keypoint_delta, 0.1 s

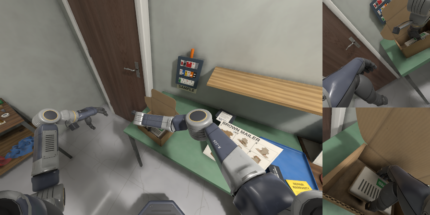R -45 639 467, 0 100 0, 65 0 76, 81, tips 16 0 125, 21 96 126, 4 96 125, -12 96 121, -27 93 108. L -371 504 420, 13 97 21, -48 25 -84, 85, tips 15 3 124, 21 -96 126, 4 -96 126, -12 -98 122, -27 -95 107. Base. Head 0 43. Camera 668, 0 68 73, 100 0 0

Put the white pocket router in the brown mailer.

R500506500510500512490500489t500527499i500484501m500493500r500495501l500501500 L500500500500501500500501500t500500500i500500500m500500500r500500500l499497499 B500500500
